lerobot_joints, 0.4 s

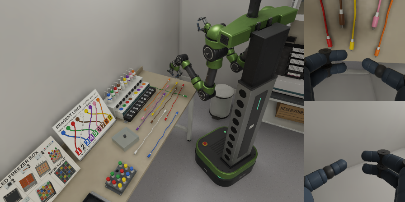R joints -5 15 128 10 -76 0, 679 -135 1257, 94 18 30, -27 -17 95, 22, tips 0 -20 129, 12 19 131, -12 19 131. L joints 0 -1 123 -14 -80 -150, 515 234 914, 13 -11 -99, 87 50 6, 22, tips 0 20 130, 12 -19 131, -12 -19 131. Torso joints 616. Base. Camera -856 1191 2121, 66 -34 -67, -51 -85 -7
{"right_j1.pos": -5.1, "right_j2.pos": 15.1, "right_j3.pos": 127.9, "right_j4.pos": 10.1, "right_j5.pos": -75.6, "right_j6.pos": 0.2, "right_grip.pos": 17, "right_thumb_x.pos": 0.0, "right_thumb_y.pos": -19.9, "right_thumb_z.pos": 129.1, "right_index_x.pos": 11.5, "right_index_y.pos": 19.0, "right_index_z.pos": 130.8, "right_middle_x.pos": -11.5, "right_middle_y.pos": 19.0, "right_middle_z.pos": 130.8, "left_j1.pos": 0.3, "left_j2.pos": -0.9, "left_j3.pos": 122.6, "left_j4.pos": -13.8, "left_j5.pos": -79.6, "left_j6.pos": -150.0, "left_grip.pos": 18, "left_thumb_x.pos": 0.0, "left_thumb_y.pos": 20.4, "left_thumb_z.pos": 129.6, "left_index_x.pos": 11.5, "left_index_y.pos": -19.0, "left_index_z.pos": 130.7, "left_middle_x.pos": -11.5, "left_middle_y.pos": -19.0, "left_middle_z.pos": 130.7, "t1.pos": 616.5, "forward.pos": 0.0, "left.pos": 0.0, "turn_left.pos": 0.0}

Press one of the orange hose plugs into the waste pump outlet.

{"right_j1.pos": -5.1, "right_j2.pos": 15.1, "right_j3.pos": 128.0, "right_j4.pos": 10.1, "right_j5.pos": -75.6, "right_j6.pos": 0.2, "right_grip.pos": 18, "right_thumb_x.pos": 0.0, "right_thumb_y.pos": -20.2, "right_thumb_z.pos": 129.7, "right_index_x.pos": 11.5, "right_index_y.pos": 19.2, "right_index_z.pos": 130.9, "right_middle_x.pos": -11.5, "right_middle_y.pos": 19.2, "right_middle_z.pos": 130.9, "left_j1.pos": 0.1, "left_j2.pos": 11.3, "left_j3.pos": 105.6, "left_j4.pos": -13.7, "left_j5.pos": -77.9, "left_j6.pos": -149.7, "left_grip.pos": 18, "left_thumb_x.pos": 0.0, "left_thumb_y.pos": 20.6, "left_thumb_z.pos": 129.7, "left_index_x.pos": 11.5, "left_index_y.pos": -18.8, "left_index_z.pos": 131.0, "left_middle_x.pos": -11.5, "left_middle_y.pos": -18.8, "left_middle_z.pos": 131.0, "t1.pos": 616.4, "forward.pos": 0.0, "left.pos": 0.0, "turn_left.pos": 0.0}
